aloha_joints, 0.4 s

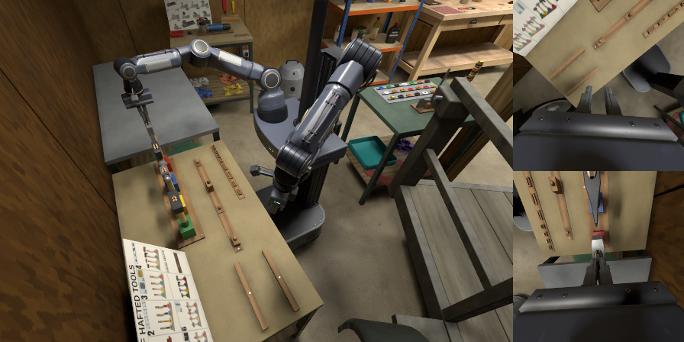R joints 10 61 43 36 -56 95 -77, 657 -236 1087, 0 0 -100, 100 0 0, 5. L joints 37 7 6 101 -9 59 -74, 375 427 1085, 12 -12 -99, -71 -71 0, 23. Torso joints 593. Base. Camera 622 800 1746, -30 -60 -74, -89 45 -1
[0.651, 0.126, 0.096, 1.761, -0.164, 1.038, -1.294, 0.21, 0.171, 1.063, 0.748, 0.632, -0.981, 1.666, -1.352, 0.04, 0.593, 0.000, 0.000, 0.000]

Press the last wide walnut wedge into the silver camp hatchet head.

[0.650, 0.126, 0.096, 1.762, -0.164, 1.038, -1.294, 0.21, 0.183, 1.068, 0.745, 0.654, -0.980, 1.644, -1.345, 0.00, 0.593, 0.000, 0.000, 0.000]
